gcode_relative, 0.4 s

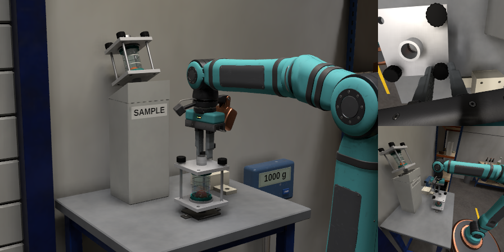R 532 157 158, 0 0 -100, 86 51 0, 25. Camera -888 584 529, 95 -25 -19, -26 -97 1

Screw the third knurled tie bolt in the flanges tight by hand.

G91 G1 X-0.8 Y0.1 Z-0.2 A-0.2 B0.2 C-46.3 S0.1
